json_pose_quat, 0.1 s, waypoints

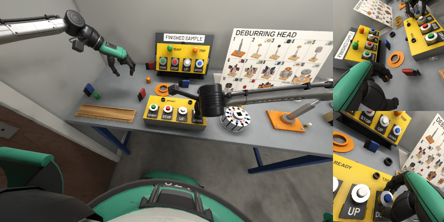R 400 -77 74, 0 1 -100, 95 -31 0, 30, tips 15 23 124, 24 69 125, 6 68 125, -10 43 56, -22 41 51. L 538 282 134, -1 1 -100, -37 93 1, 46, tips 15 -16 124, 24 -77 126, 6 -77 126, -10 -40 66, -21 -39 60. Base. Head 9 49. Camera 121 11 463, 56 10 -82, 15 -99 -2
{"right": {"position": [0.400, -0.077, 0.074], "rotation": [0.005, -0.808, -0.589, -0.005], "gripper": 0.030, "thumb": [0.015, 0.023, 0.124], "index": [0.024, 0.069, 0.125], "middle": [0.006, 0.068, 0.125], "ring": [-0.010, 0.043, 0.056], "little": [-0.022, 0.041, 0.051]}, "left": {"position": [0.538, 0.282, 0.134], "rotation": [0.002, 0.187, -0.982, -0.004], "gripper": 0.046, "thumb": [0.015, -0.016, 0.124], "index": [0.024, -0.077, 0.126], "middle": [0.006, -0.077, 0.126], "ring": [-0.010, -0.040, 0.066], "little": [-0.021, -0.039, 0.060]}, "base": [0.000, 0.000, 0.000], "head": [0.149, 0.859]}

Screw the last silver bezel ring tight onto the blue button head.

{"right": {"position": [0.400, -0.075, 0.074], "rotation": [-0.001, -0.936, -0.352, -0.004], "gripper": 0.016, "thumb": [0.018, 0.041, 0.120], "index": [0.022, 0.061, 0.123], "middle": [0.005, 0.061, 0.122], "ring": [-0.010, 0.043, 0.055], "little": [-0.021, 0.041, 0.051]}, "left": {"position": [0.539, 0.282, 0.133], "rotation": [0.004, 0.184, -0.983, -0.001], "thumb": [0.016, -0.016, 0.124], "index": [0.024, -0.078, 0.126], "little": [-0.021, -0.039, 0.059]}, "head": [0.148, 0.857]}
